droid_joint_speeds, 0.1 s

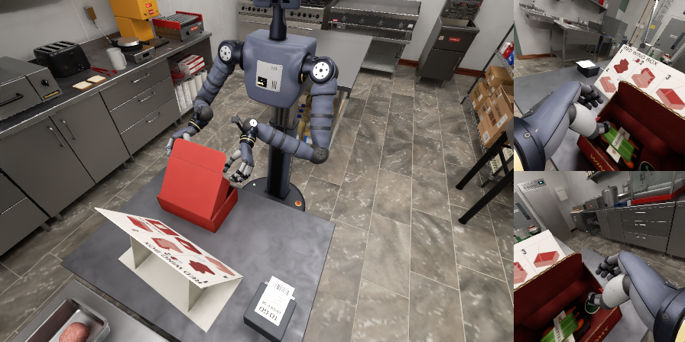R joints 13 33 -33 125 -14 -71 117, 558 -177 184, 68 45 -57, 59 -80 7, 41, tips 15 19 125, 21 74 125, 4 75 125, -12 74 122, -27 76 110. L joints 29 18 -59 118 -30 -97 132, 539 60 184, 75 -34 -57, -46 -88 -7, 40, tips 15 -19 125, 21 -74 125, 4 -74 125, -13 -75 122, -27 -77 109. Torso joints 822. Base. Camera 1053 475 845, -62 -35 -70, -50 87 0

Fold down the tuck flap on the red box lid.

[0.05, 0.47, 0.20, 0.02, 0.69, 0.38, -0.17, 0.57, 0.000, 0.000, 0.000, 0.000, 0.000, 0.000, 0.000, 0.000, 0.000, 0.000, 0.000, 0.000, 0.000, 0.000, 0.000, 0.11, 0.47, 0.09, 0.30, 0.57, 0.25, -0.12, 0.58, 0.000, 0.000, 0.000, 0.000, 0.000, 0.000, 0.000, 0.000, 0.000, 0.000, 0.000, 0.000, 0.000, 0.000, 0.000, -0.012, 0.000, 0.000, 0.00]
